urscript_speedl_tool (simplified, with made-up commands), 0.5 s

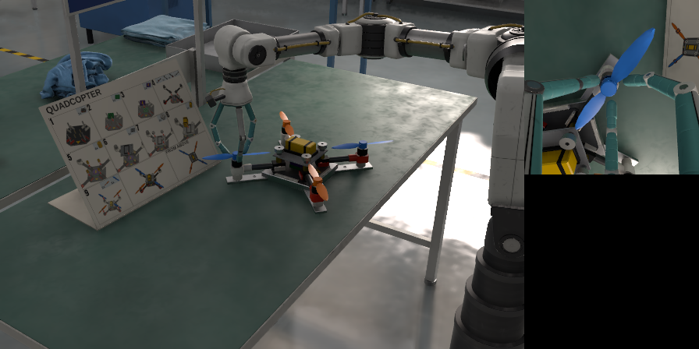R -68 741 1440, 0 100 0, -28 0 96, 36, tips 0 -25 199, 21 12 200, -21 12 200. Base. Camera 817, 0 49 87, 100 0 0

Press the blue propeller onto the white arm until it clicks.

speedl(in_tool([0.001, 0.008, -0.041, 0.00, 0.00, 0.00]), a=5)
rq_move(202)
set_thumb([0.000, 0.000, 0.000])
set_index([0.000, 0.000, 0.000])
set_middle([0.000, 0.000, 0.000])
set_base([0.000, 0.000, 0.000])
